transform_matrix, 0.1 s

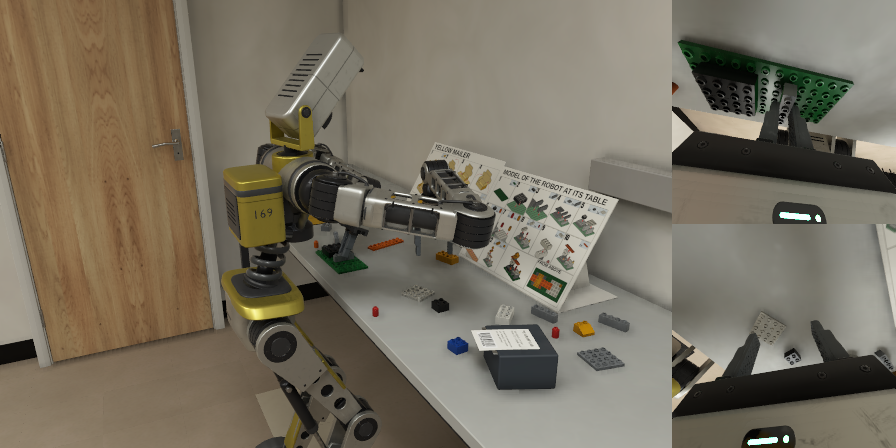R 370 -131 112, 0 1 -100, 93 -37 0, 72. L 232 149 35, -41 0 -91, -1 -100 1, 14. Base. Camera -376 -1285 644, 36 88 -32, 92 -39 -4
right matrix: 0.373 0.928 0.003 0.370 0.928 -0.373 0.005 -0.131 0.006 0.001 -1.000 0.112; gripper: 0.072
left matrix: 0.912 -0.008 -0.410 0.232 -0.011 -1.000 -0.004 0.149 -0.410 0.008 -0.912 0.035; gripper: 0.014
base: 0.000 0.000 0.000

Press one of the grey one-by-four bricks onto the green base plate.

left matrix: 0.917 -0.005 -0.399 0.231 -0.007 -1.000 -0.004 0.149 -0.399 0.007 -0.917 0.023; gripper: 0.000
